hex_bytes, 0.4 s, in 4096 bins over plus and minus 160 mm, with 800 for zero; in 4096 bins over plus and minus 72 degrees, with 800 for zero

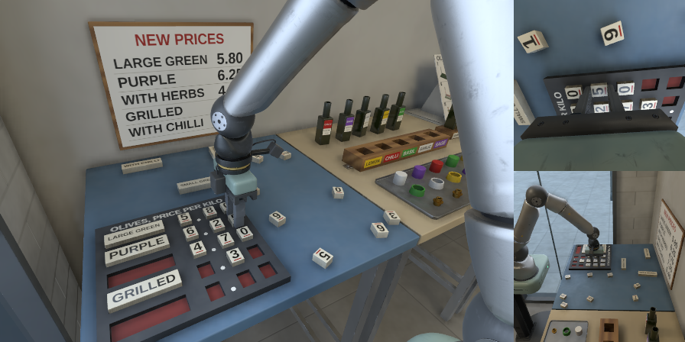R -38 383 464, 0 100 0, 46 0 -89, 29. Base. Camera 413, 1 50 86, 100 -2 0

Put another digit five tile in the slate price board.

80080080080080080099C800800800
